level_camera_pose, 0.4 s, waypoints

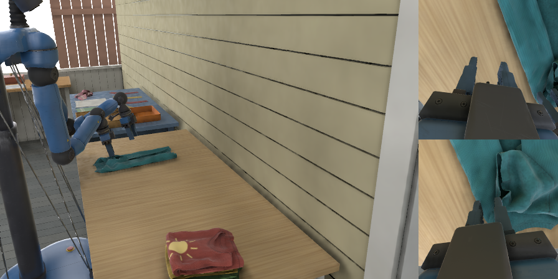R -541 703 1855, 18 98 10, 27 5 -96, 24. L -450 660 2004, 21 98 2, -18 6 -98, 40. Base. Camera 753, -1 33 95, 100 3 0
R365676714518598510527505404024 L388665751521598502482506402040 B500500500

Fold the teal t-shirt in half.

R364676715518598511527506404024
